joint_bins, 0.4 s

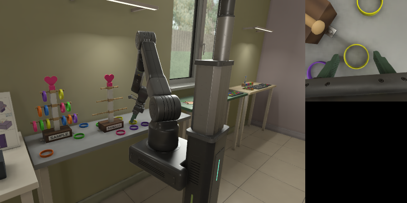R joints 29 52 89 37 33 -90, 517 -230 31, 32 19 -93, 51 -86 0, 76. Torso joints 451. Base. Camera -419 636 522, 63 -73 -27, -75 -66 3

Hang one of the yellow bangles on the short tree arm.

127 134 126 132 125 124 176 128 128 128 128
